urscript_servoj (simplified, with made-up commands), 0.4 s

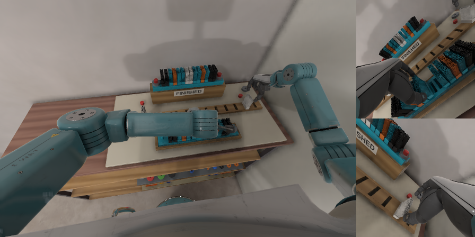R joints 28 40 -2 87 40 -71 0, 547 -439 893, 0 0 -100, 100 0 0, 39, tips 15 10 125, 15 84 126, 6 44 74. L joints 69 -7 -93 90 26 -95 97, 412 -120 883, 0 -1 -100, -100 -1 0, 29, tips 15 -16 124, 15 -75 125, 6 -45 63. Torso joints 325. Base. Camera 131 -10 1370, 56 -9 -82, -15 -99 0
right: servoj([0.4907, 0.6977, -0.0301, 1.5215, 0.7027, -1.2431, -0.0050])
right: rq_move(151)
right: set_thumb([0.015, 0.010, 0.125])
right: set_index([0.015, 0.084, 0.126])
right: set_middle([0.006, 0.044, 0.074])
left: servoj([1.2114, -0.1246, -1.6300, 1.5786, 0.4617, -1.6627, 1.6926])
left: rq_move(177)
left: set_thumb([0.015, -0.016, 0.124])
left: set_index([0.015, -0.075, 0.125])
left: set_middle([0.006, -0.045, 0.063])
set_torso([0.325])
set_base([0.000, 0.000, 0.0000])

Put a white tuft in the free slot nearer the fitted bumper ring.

right: servoj([0.4988, 0.6959, -0.0337, 1.5123, 0.7023, -1.2425, -0.0080])
right: set_thumb([0.015, 0.009, 0.125])
left: servoj([1.2068, -0.1218, -1.6349, 1.5760, 0.4638, -1.6619, 1.6905])
left: rq_move(217)
left: set_thumb([0.017, -0.032, 0.122])
left: set_index([0.017, -0.061, 0.123])
